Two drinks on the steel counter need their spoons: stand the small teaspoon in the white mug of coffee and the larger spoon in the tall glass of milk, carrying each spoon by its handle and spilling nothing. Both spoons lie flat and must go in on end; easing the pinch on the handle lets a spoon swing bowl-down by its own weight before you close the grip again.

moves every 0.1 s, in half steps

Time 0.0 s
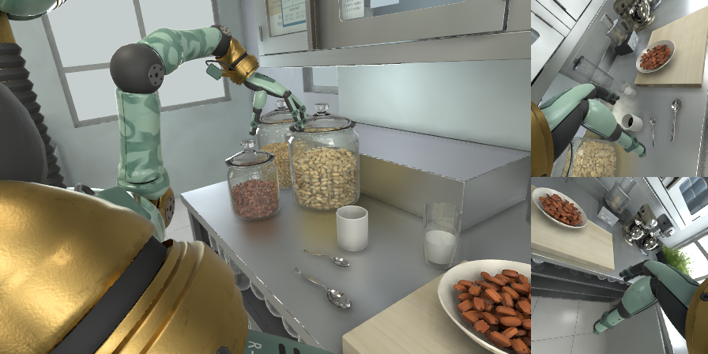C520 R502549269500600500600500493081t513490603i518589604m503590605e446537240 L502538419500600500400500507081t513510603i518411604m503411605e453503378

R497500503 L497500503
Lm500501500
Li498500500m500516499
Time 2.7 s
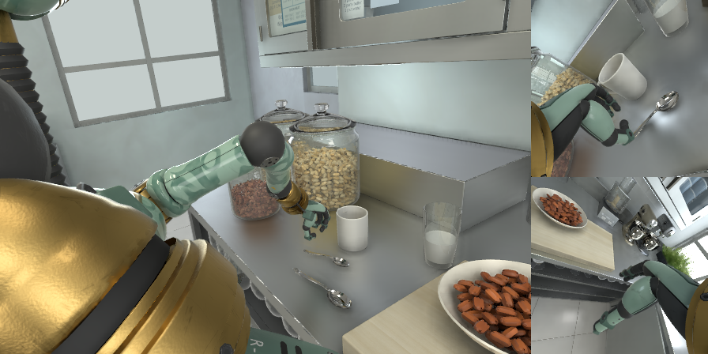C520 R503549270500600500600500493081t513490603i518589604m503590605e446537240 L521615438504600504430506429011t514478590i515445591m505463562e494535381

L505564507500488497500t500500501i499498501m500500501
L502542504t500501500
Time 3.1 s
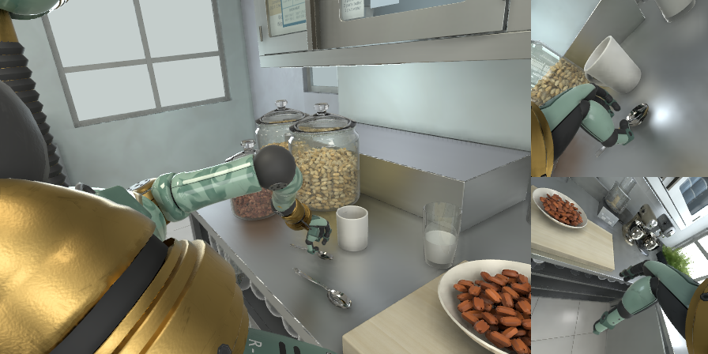C520 R502549270500600500600500493081t513490603i518589604m503590605e446537240 L522623438504600505432506427012t514478590i514444592m505464562e497545381

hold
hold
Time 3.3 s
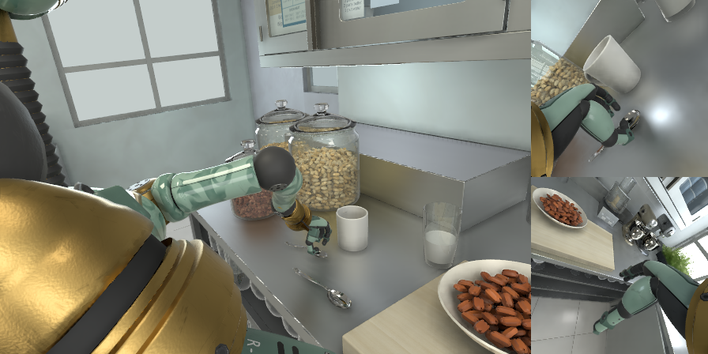C520 R502549270500600500600500493081t513490603i518589604m503590605e446537240 L522623438505600505432506427012t514478590i514444592m505464562e497546381

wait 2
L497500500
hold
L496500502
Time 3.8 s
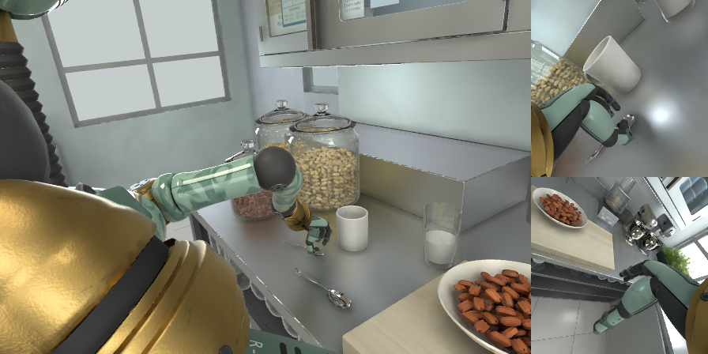C520 R503549270500600500600500493081t513490603i518589604m503590605e446537240 L522623438505600505432506427012t514478590i514444592m505464562e497546381

hold
hold
L496500502
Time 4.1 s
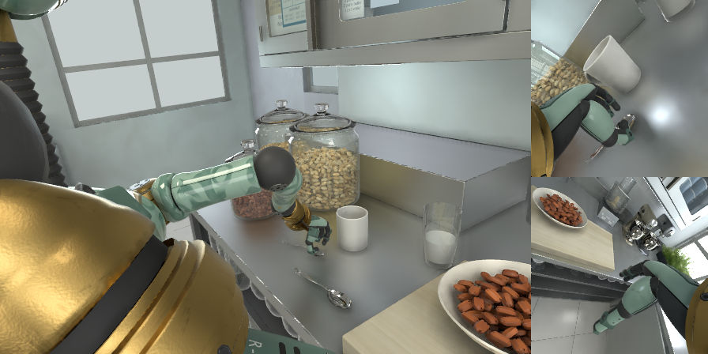C520 R502549270500600500600500493081t513490603i518589604m503590605e446537240 L522623438505600505432506427012t514478590i514444592m505464562e497546381

L486498511
L470498525
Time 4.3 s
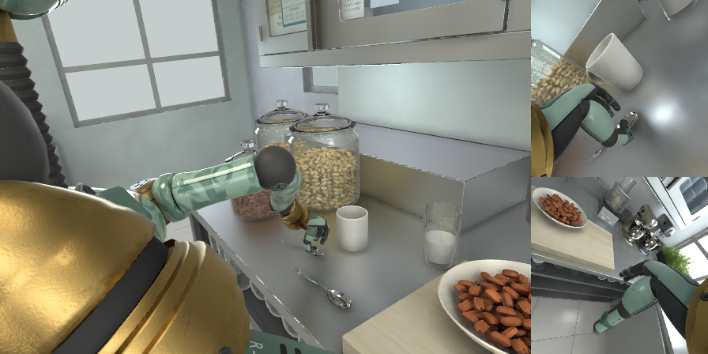C520 R503549269500600500600500493081t513490603i518589604m503590605e446537240 L520622440505600505432506427012t514478590i514444592m505464562e497546382

L454494540
L444490550500502500500
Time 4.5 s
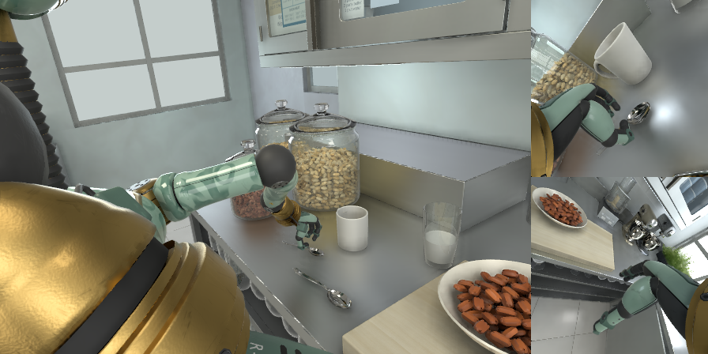C520 R503549269500600500600500493081t513490603i518589604m503590605e446537240 L515622445505600505432507427012t514478590i514444592m505464562e497546385

L448496545
L461504533502502501500
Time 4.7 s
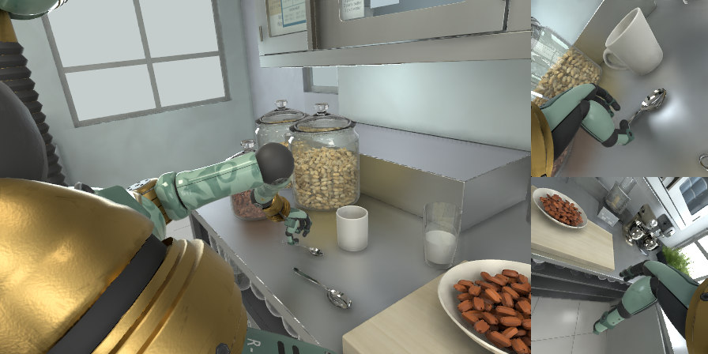C520 R502549270500600500600500493081t513490603i518589604m503590605e446537240 L510621449505600505431507428012t514478590i514444592m505464562e497547390

L478506518
L492506507500500500500
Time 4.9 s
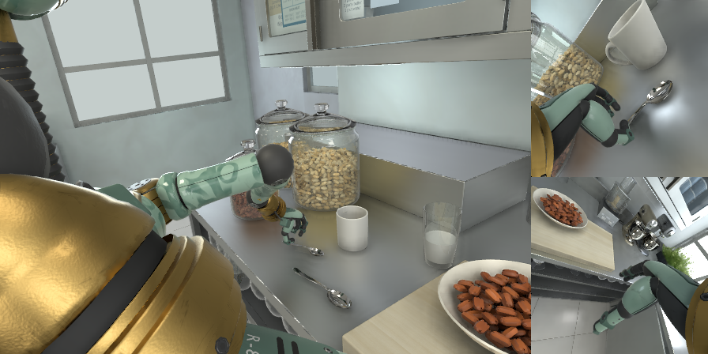C520 R502549270500600500600500493081t513490603i518589604m503590605e446537240 L508622451504600505431507428012t514478590i514444592m505464562e497548392

L497504500
hold
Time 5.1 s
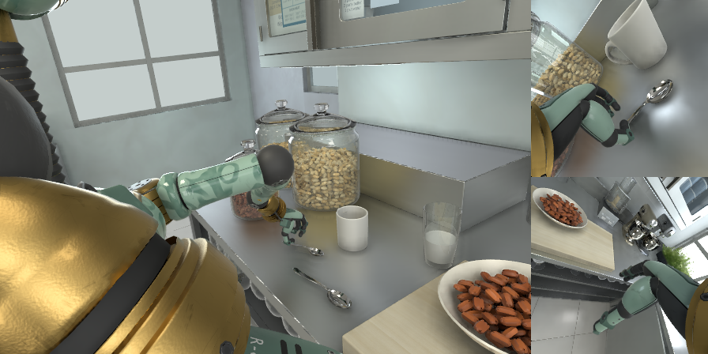C520 R503549270500600500600500493081t513490603i518589604m503590605e446537240 L508623451504600505431506428012t514478590i514444592m505464562e497548393

hold
hold
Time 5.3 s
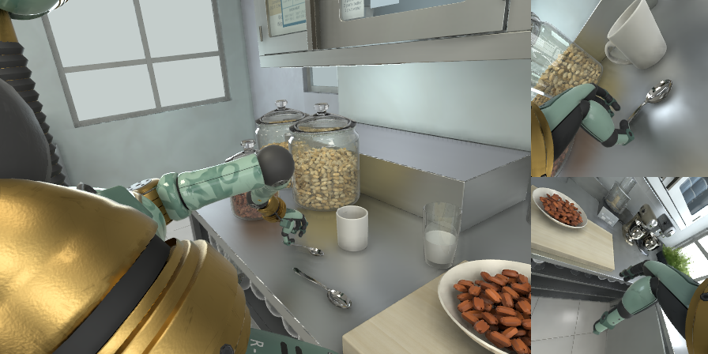C520 R503549270500600500600500493081t513490603i518589604m503590605e446537240 L508622451504600505431506428012t514478590i514444592m505464562e497548393

L500516500
L501532498
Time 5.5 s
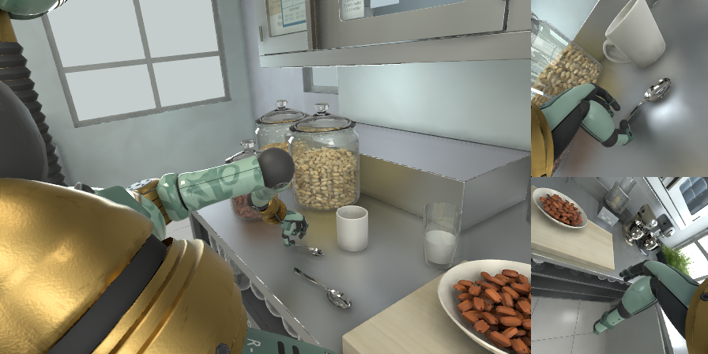C520 R502549270500600500600500493081t513490603i518589604m503590605e446537240 L508625451504600505431506428012t514478590i514444592m505464563e498550393

L500532497
L498522499
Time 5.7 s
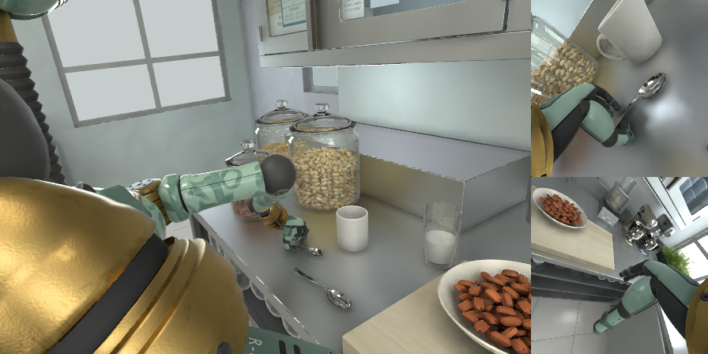C520 R502549270500600500600500493081t513490603i518589604m503590605e446537240 L508628451504600505431507428012t514478589i514444592m505464563e498553393

L497512500
hold
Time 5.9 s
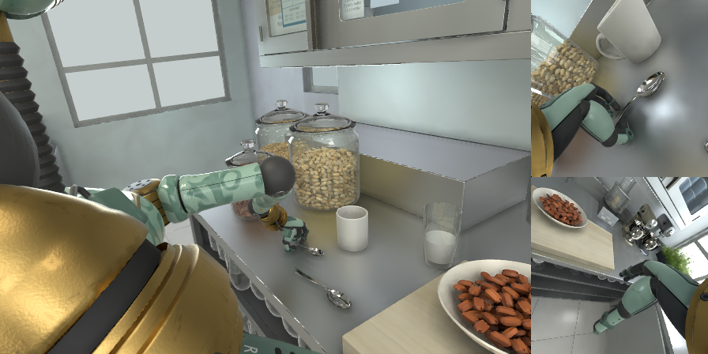C520 R502549269500600501600500493081t513490603i518589604m503590605e446537240 L508628450505600505431507428011t514477589i514443591m505464563e498554393

Lt501501502
L500508503t501502503
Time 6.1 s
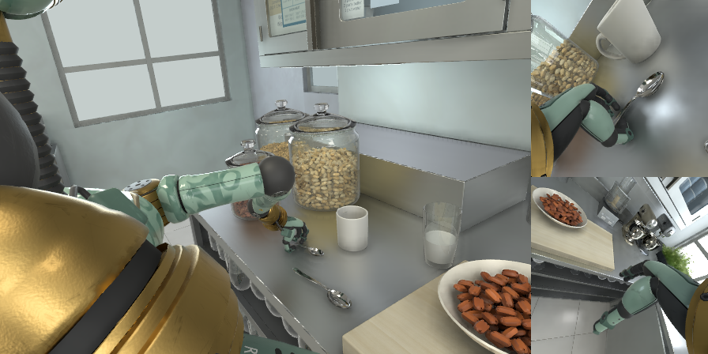C520 R502549269500600501600500493081t513490603i518589604m503590605e446537240 L508628450504600505431507428011t514477589i514444591m505464563e498554393

hold
L499504502
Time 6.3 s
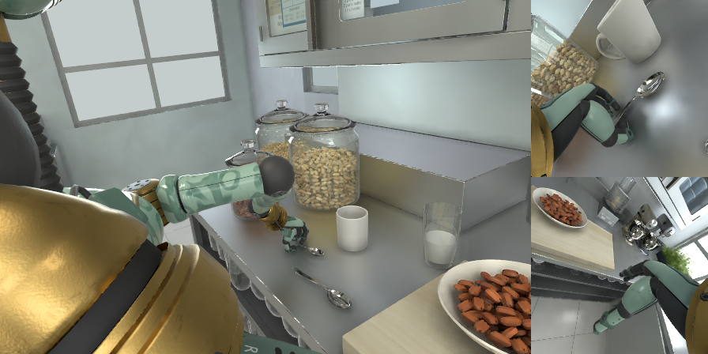C520 R502549269500600500600500493081t513490603i518589604m503590605e446537240 L508628450504600505431506428010t514476589i514443591m505464563e498554393

L500502500t501498502i500504500
L500500500t501497501
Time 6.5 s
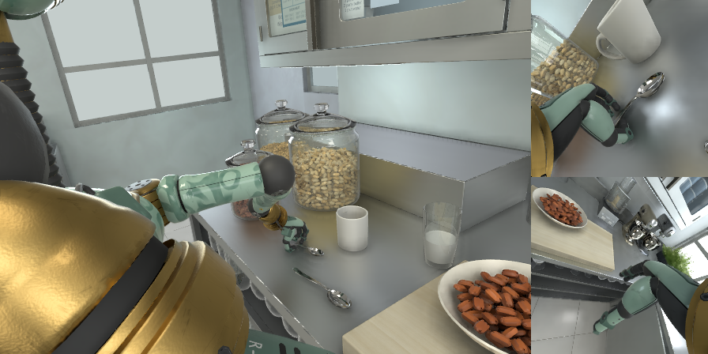C520 R503549270500600500600500493081t513490603i518589604m503590605e446537240 L508628450504600505431506428009t514476590i515445591m505464562e498553393

Li501505500
Lt501497500i501505500
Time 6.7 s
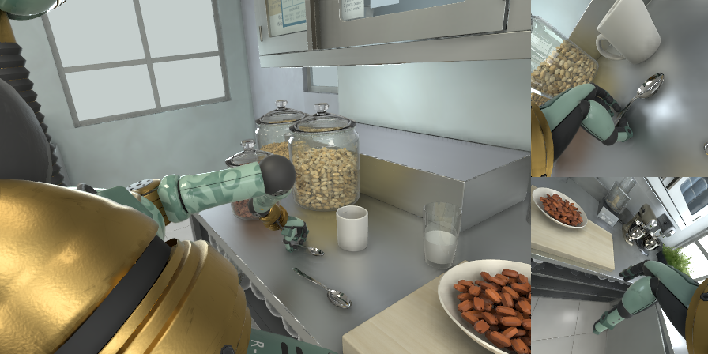C520 R503549270500600500600500493081t513490603i518589604m503590605e446537240 L508628450504600505431506428006t514474590i515447591m505464562e498553393

L497502500i500505500
Li500505500
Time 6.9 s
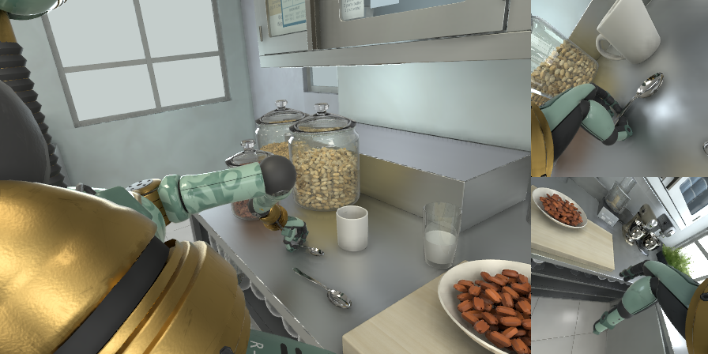C520 R503549270500600500600500493081t513490603i518589604m503590605e446537240 L508628450504600505431506428003t515472590i515451592m505464562e498553392

Lt500503500i501505500
Lt500504501i501505500
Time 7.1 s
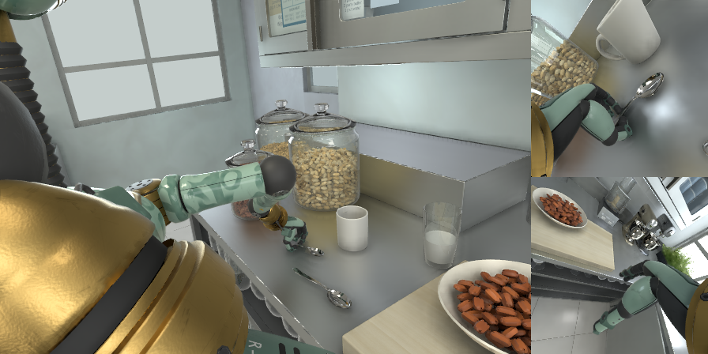C520 R502549270500600500600500493081t513490603i518589604m503590605e446537240 L508628450504600505431507428002t515473590i516454592m505464562e498553392

Li501505500
Lt500499500i500500499m500500499
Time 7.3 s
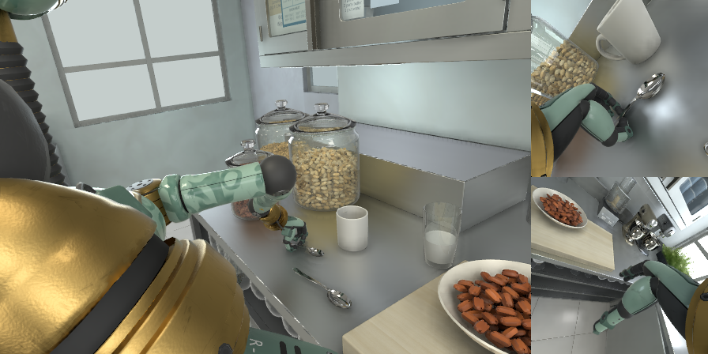C520 R503549270500600500600500493081t513490603i518589604m503590605e446537240 L508628450504600505431507428002t515474590i516456592m505464562e498553392

Lm500500498
Lt500498500i499499500
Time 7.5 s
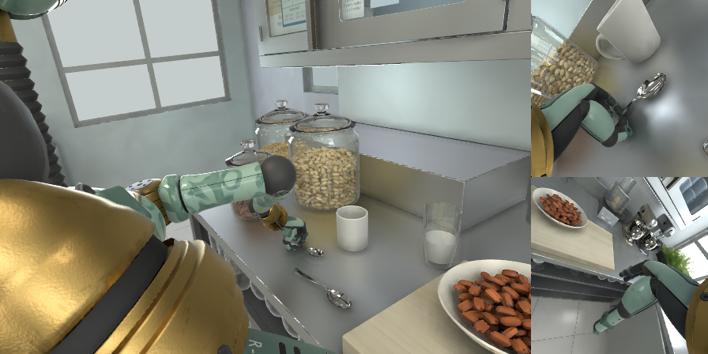C520 R502549270500600500600500493081t513490603i518589604m503590605e446537240 L508628450504600505431506428002t515473590i516455591m505463561e498553392

Lm500500498
Li500501500
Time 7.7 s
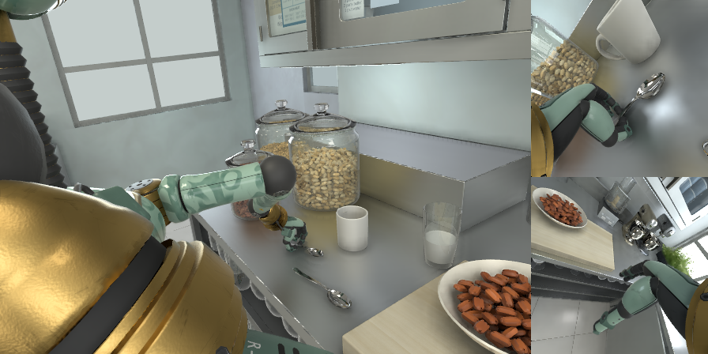C520 R502549270500600500600500493081t513490603i518589604m503590605e446537240 L508628450504600505431506428001t515473590i516455591m505463560e498553392

Lt500499500
hold
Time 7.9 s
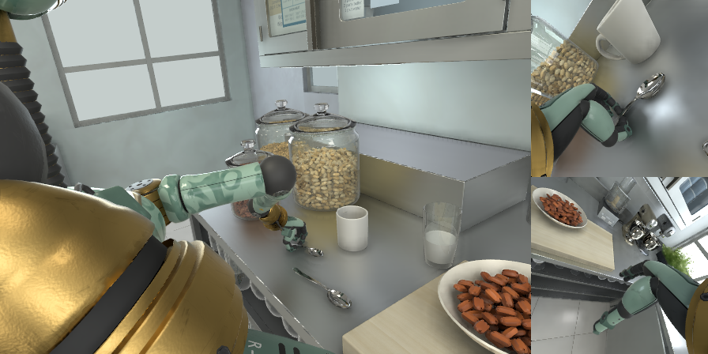C520 R502549270500600500600500493081t513490603i518589604m503590605e446537240 L508628450504600505431506428001t515473590i516455591m505463560e498553392

L499496502i500501500
L499490502
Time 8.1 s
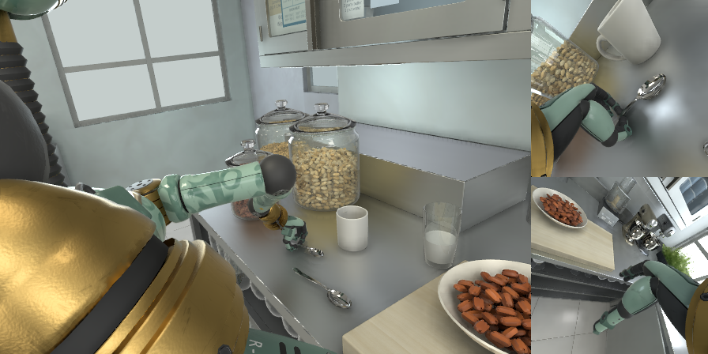C520 R503549270500600500600500493081t513490603i518589604m503590605e446537240 L508627450504600505431506428001t515473590i516455591m505463560e498553392

L500478497505500504500
L502468494508500509500t500498500
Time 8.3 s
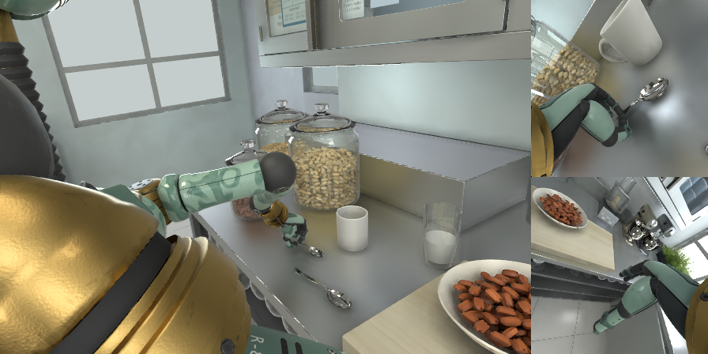C520 R503549270500600500600500493081t513490603i518589604m503590605e446537240 L509624450502600507431506428001t515473590i516455592m505463560e498551391

L508460491510500510500i500502499
L511456486510500510500
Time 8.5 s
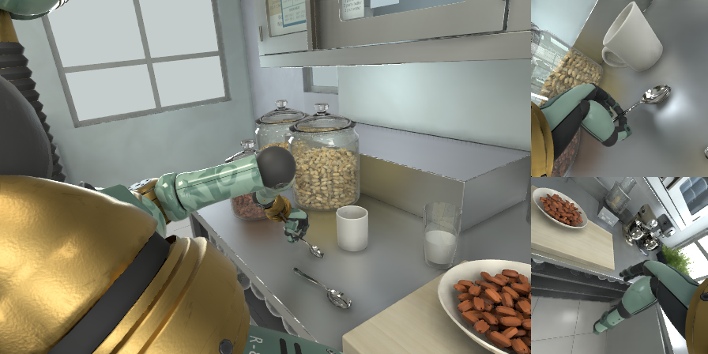C520 R503549270500600500600500493081t513490603i518589604m503590605e446537240 L510620449498599511431506428000t515472590i516455592m505463560e498547387

L515456481510500510500t500499500e489458463
L518460481511500512500e486458466
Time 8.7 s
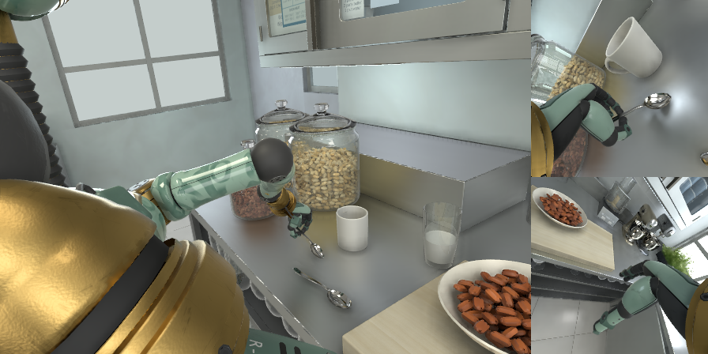C520 R503549270500600500600500493081t513490603i518589604m503590605e446537240 L512615447494599515430506428000t515472591i516456592m505464560e497543383

L518466481511500512500
L519474479510500510500
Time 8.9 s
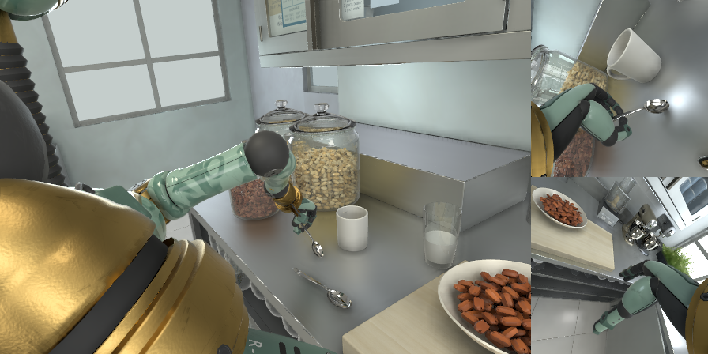C520 R502549270500600500600500493081t513490603i518589604m503590605e446537240 L514611445489598519430506429000t515472591i516456592m505464560e495539379

L518482481510500510500
L517486483510500510500
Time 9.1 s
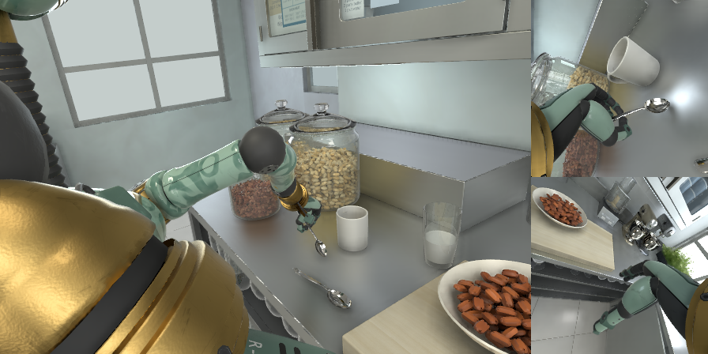C520 R502549270500600500600500493081t513490603i518589604m503590605e446537240 L515610443486597522430506429000t515472591i516456592m505464560e494536376

L513486487510500510500
L510484490509502508500
